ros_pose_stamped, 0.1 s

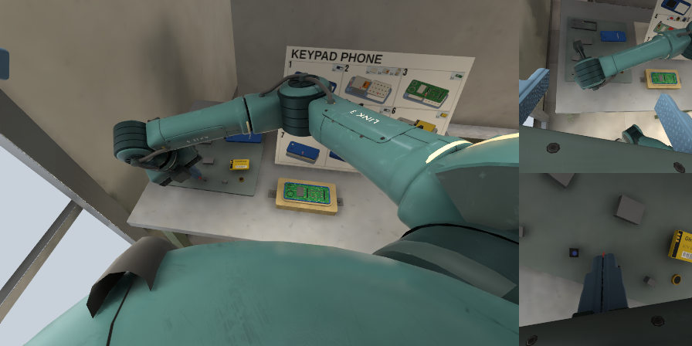R 487 -26 35, 24 -37 -90, 6 -92 39, 0. L 350 115 419, 50 -54 -68, -71 -70 3, 110. Base. Head -25 52. Camera 97 -32 486, 56 -26 -79, -42 -91 0
right_pose: {position: {x: 0.4870, y: -0.0265, z: 0.0348}, orientation: {x: 0.973, y: 0.055, z: 0.112, w: 0.196}}
right_gripper: {position: 0.0000}
left_pose: {position: {x: 0.3504, y: 0.1149, z: 0.4189}, orientation: {x: 0.848, y: -0.348, z: 0.365, w: 0.166}}
left_gripper: {position: 0.1100}
base: {forward: 0.0000, left: 0.0000, turn_left: 0.000}
head: {pan: -0.436, tilt: 0.908}

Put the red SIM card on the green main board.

right_pose: {position: {x: 0.4783, y: -0.0383, z: 0.0579}, orientation: {x: 0.975, y: 0.076, z: 0.109, w: 0.180}}
left_pose: {position: {x: 0.3503, y: 0.1148, z: 0.4189}, orientation: {x: 0.848, y: -0.348, z: 0.365, w: 0.166}}
base: {forward: 0.0000, left: 0.0001, turn_left: 0.000}
